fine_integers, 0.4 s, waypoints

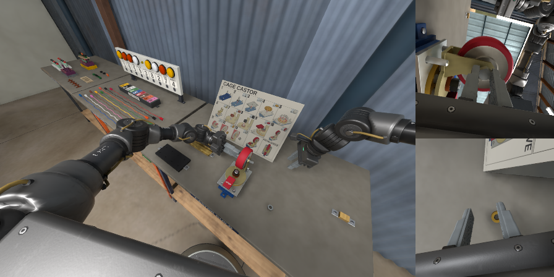R 575 -271 57, 11 23 -97, 99 -11 9, 38. L 525 -17 111, -42 -91 0, -1 0 100, 18. Base. Camera 129 19 596, 68 16 -72, 23 -97 0
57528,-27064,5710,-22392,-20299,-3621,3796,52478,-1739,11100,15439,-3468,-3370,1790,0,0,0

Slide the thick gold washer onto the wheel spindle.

59302,-29876,3660,-23054,-21279,-97,3806,52498,-1754,11132,15398,-3435,-3349,952,1,1,4
